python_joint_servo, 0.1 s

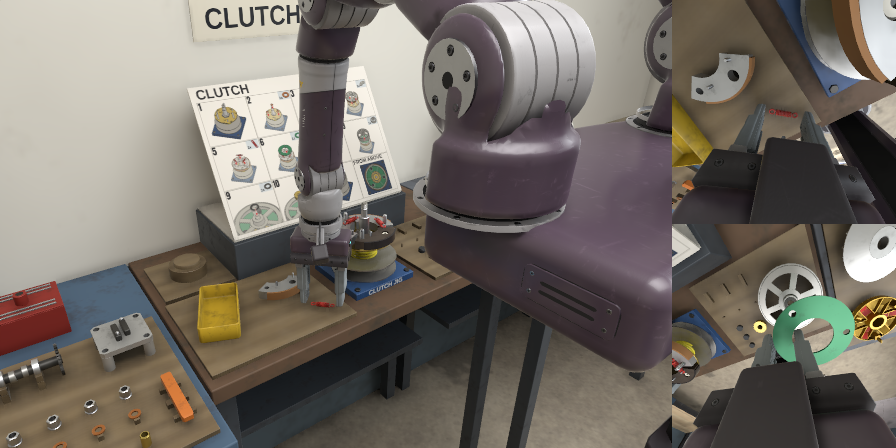R joints 11 37 32 87 0 24 2, 452 -264 154, 0 0 -100, -22 -97 0, 29. L joints -8 53 37 82 0 7 -37, 414 138 33, 0 0 -100, -71 -71 0, 52. Torso joints 798. Base. Camera -197 532 532, 74 -51 -44, -57 -82 -1
right.servo_j([0.189, 0.646, 0.560, 1.519, 0.001, 0.418, 0.036])
right.gripper.move(0.029)
left.servo_j([-0.143, 0.927, 0.649, 1.433, 0.004, 0.130, -0.647])
left.gripper.move(0.052)
torso.move(0.798)
base.move(0.000, 0.000, 0.000)

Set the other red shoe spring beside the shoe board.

right.servo_j([0.189, 0.645, 0.561, 1.520, -0.002, 0.418, 0.039])
right.gripper.move(0.000)
left.servo_j([-0.153, 0.834, 0.645, 1.499, 0.001, 0.162, -0.557])
